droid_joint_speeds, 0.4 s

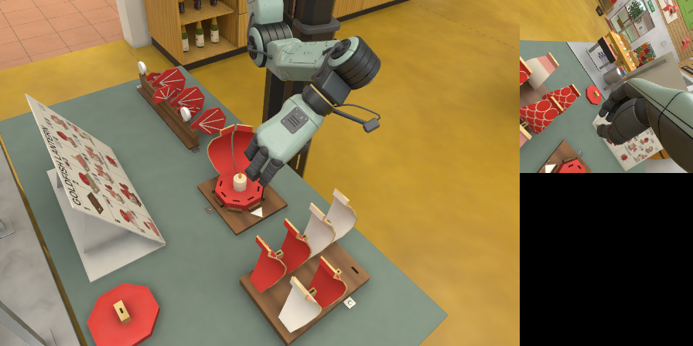R joints -92 23 95 -47 -109 42, 211 522 1053, 19 -26 -95, 91 42 7, 15, tips 19 39 149, 31 73 150, 8 74 150, -13 49 79. Torso joints 787. Base. Camera 440 966 1584, -29 -62 -73, -93 37 6

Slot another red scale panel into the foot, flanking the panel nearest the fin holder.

[0.10, 0.52, -0.96, 0.04, 0.13, 0.40, 0.87, 0.000, 0.000, 0.000, 0.000, 0.000, 0.000, 0.000, 0.000, 0.000, 0.000, 0.000, 0.000, 0.000, 0.000, 0.000, 0.000]
